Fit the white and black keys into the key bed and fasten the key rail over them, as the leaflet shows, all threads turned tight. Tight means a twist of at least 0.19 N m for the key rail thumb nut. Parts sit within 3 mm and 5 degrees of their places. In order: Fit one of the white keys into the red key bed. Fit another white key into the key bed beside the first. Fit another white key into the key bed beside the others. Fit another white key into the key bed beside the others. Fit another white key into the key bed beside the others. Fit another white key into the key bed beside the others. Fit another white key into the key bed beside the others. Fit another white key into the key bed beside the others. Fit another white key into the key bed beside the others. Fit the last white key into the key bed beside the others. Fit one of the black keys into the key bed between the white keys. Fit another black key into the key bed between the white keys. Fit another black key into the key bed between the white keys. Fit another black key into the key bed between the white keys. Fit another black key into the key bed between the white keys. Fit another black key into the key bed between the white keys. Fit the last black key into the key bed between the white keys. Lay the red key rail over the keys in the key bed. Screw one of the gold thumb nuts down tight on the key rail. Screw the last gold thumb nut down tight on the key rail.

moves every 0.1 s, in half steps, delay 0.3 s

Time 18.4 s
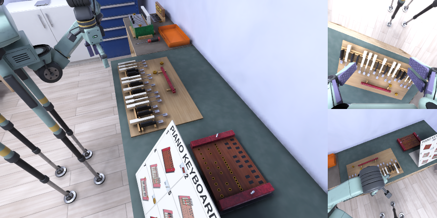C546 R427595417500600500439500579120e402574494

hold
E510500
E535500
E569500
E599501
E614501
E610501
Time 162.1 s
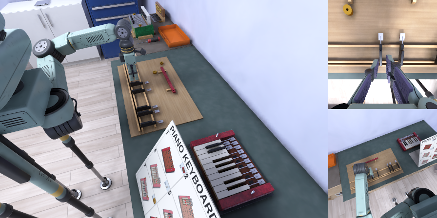C546 R452636444500600500528499404019e364592433

R500504500
hold
hold
hold
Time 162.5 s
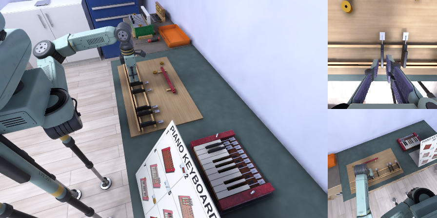C546 R452639445500600500528500404019e364593433

R501510498500498500500
R501522498
R502524501
R501518502
R500510500
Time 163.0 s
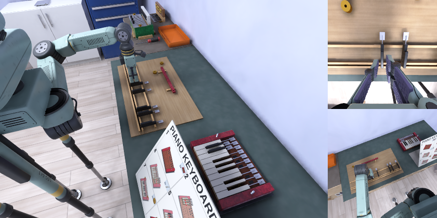C546 R452640444500600500528500404019e363594434

hold
hold
hold
R500500500500500500481
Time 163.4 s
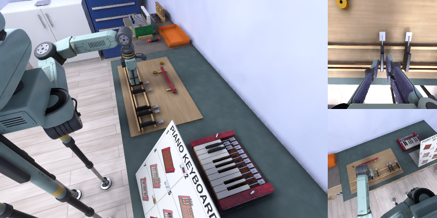C546 R452643445500600500529500404019e363596434

hold
hold
hold
hold
hold
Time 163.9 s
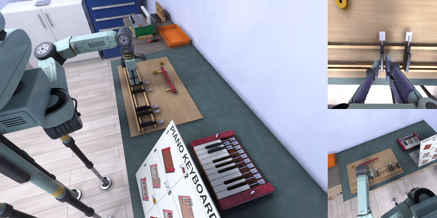C546 R452644445500600500529500404012e363596434

hold
hold
R500490500
R500470500
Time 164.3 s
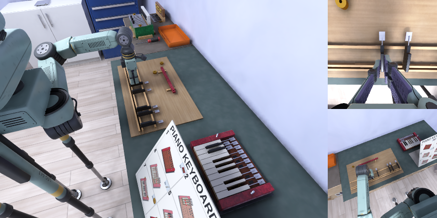C546 R452644445500600500529500404008e363596434

R504444495
R512422487
R530426467
R553456440
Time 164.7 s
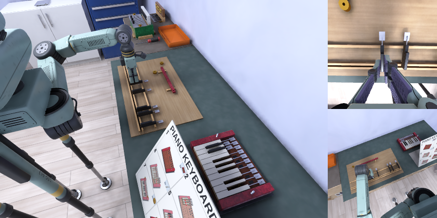C546 R452640444500600500529500404008e363594434

R571488421
R577498414
R577500414e584492518
R575500413e594508521
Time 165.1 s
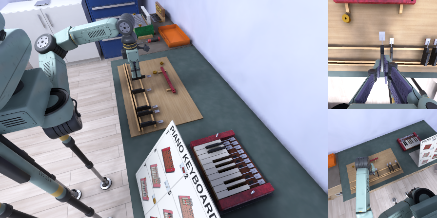C546 R460627436500600500529500404008e370586433

R578502412e594502513
R578502412
R578500412
R577498414e602494492
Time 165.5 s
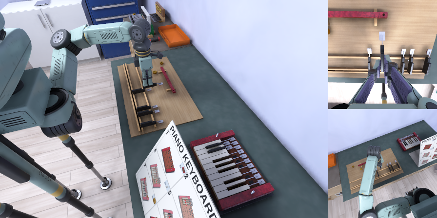C546 R476628418500600500529500404008e387584437

R577500414e610512492
R577502414e607508483
R578500412
R575498415
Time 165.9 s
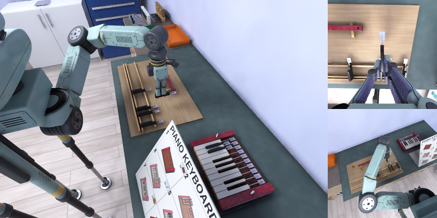C546 R492627400499600500529500404008e408581436

R575498415e601506461
R573500413501502498500e606522458
R574502409e600516448
R570502410
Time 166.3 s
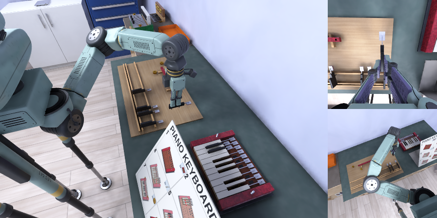C546 R507627382499600500529500404008e430580430

R565498406
R563500406
R562500401
R560500401
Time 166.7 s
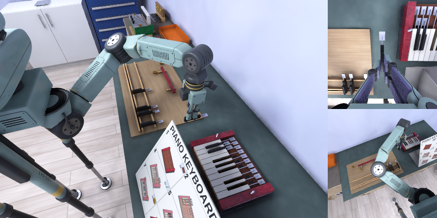C546 R522628363499600500528501404008e451583419

R558500402
R556500406
R549508418
R536518442
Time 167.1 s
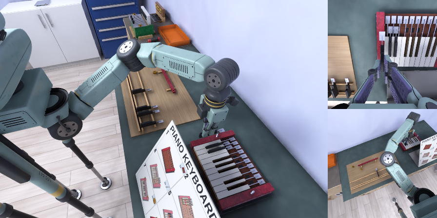C546 R535628342499600500528501404008e466582402

R523526465
R513526485
R506522495
R502516501
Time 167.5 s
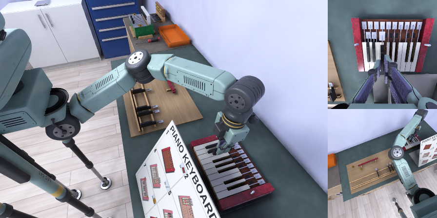C546 R544630327499600501528501404008e476584385

R499510502
R500506500
hold
hold
